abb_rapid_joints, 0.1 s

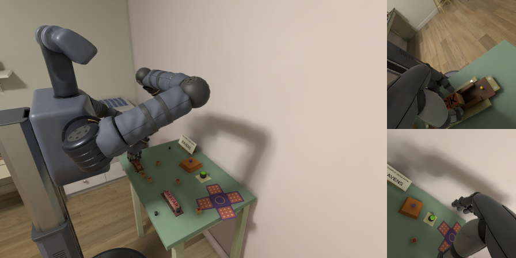R joints 111 11 -88 112 -105 95 -79, 438 57 417, 0 0 -100, 100 0 0, 96, tips 15 -12 123, 21 106 124, 4 106 125, -13 107 122, -28 104 102. L joints 38 56 -69 95 83 -99 -142, 325 331 32, 0 0 -100, 100 2 0, 19, tips 15 -23 124, 15 -70 126, 7 -44 71, -10 -41 62, -22 -40 55. Torso joints 798. Base. Camera 42 -777 795, 49 75 -44, 84 -54 2
T_ROB_R: MoveAbsJ [111.3,10.6,-88.2,112.1,-104.7,94.7,-79.4], vmax, fine, tool0;
T_ROB_R: g_MoveTo 96.0;
T_ROB_R: Set_thumb [14.9,-12.0,123.1];
T_ROB_R: Set_index [21.1,105.6,124.2];
T_ROB_R: Set_middle [3.9,106.3,125.3];
T_ROB_R: Set_ring [-12.5,106.7,121.6];
T_ROB_R: Set_little [-28.2,104.3,102.2];
T_ROB_L: MoveAbsJ [37.6,55.9,-68.8,95.5,82.8,-98.6,-142.0], vmax, fine, tool0;
T_ROB_L: g_MoveTo 18.8;
T_ROB_L: Set_thumb [15.1,-23.2,124.1];
T_ROB_L: Set_index [15.0,-70.3,125.5];
T_ROB_L: Set_middle [6.7,-43.6,70.8];
T_ROB_L: Set_ring [-9.9,-40.7,62.2];
T_ROB_L: Set_little [-21.9,-39.9,55.3];
Set_torso [798.2];
Set_base [0.0,0.0,0.0];

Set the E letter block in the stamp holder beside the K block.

T_ROB_L: MoveAbsJ [38.1,56.7,-68.3,97.2,83.6,-99.6,-141.0], vmax, fine, tool0;
T_ROB_L: g_MoveTo 18.9;
T_ROB_L: Set_thumb [15.3,-23.0,124.1];
T_ROB_L: Set_index [14.8,-70.2,125.5];
T_ROB_L: Set_middle [6.7,-43.6,72.8];
T_ROB_L: Set_ring [-9.9,-40.7,64.2];
T_ROB_L: Set_little [-21.5,-39.8,56.7];
